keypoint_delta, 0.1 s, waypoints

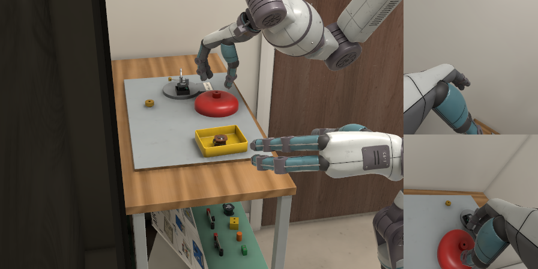R 44 584 1298, -4 100 3, -76 -5 65, 54, tips 22 21 153, 34 95 155, 9 95 155. L 148 442 725, -63 33 70, 77 16 61, 119, tips 21 13 152, 30 -130 154, 6 -130 154. Base. Camera 684, 0 51 86, 100 0 0

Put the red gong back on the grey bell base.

R500515502485498512514500487t500511500i500489500m500489500 L500500500 B500500500
